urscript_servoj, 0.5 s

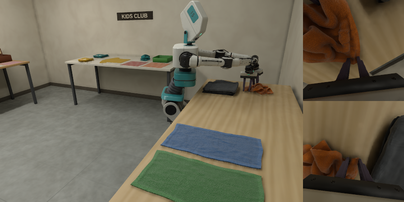R joints 86 -5 -94 40 93 -80 -34, 586 28 814, 2 9 -100, -98 20 -1, 35. L joints 85 -4 -98 9 -97 75 -122, 705 197 818, 21 19 -96, -67 74 0, 26. Torso joints 302. Base. Camera 77 -1894 1436, -17 92 -36, 98 17 -3
servoj([1.4949, -0.0945, -1.6464, 0.6896, 1.6226, -1.3899, -0.5940]) # right
rq_move(185) # right
servoj([1.4815, -0.0719, -1.7149, 0.1638, -1.6910, 1.3022, -2.1258]) # left
rq_move(203) # left
set_torso([0.302])
set_base([0.000, 0.000, 0.0000])

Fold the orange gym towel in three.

servoj([1.4895, -0.1066, -1.6464, 0.6656, 1.6235, -1.3953, -0.6092]) # right
rq_move(200) # right
servoj([1.4739, -0.0882, -1.7138, 0.1310, -1.6889, 1.3002, -2.1427]) # left
rq_move(215) # left
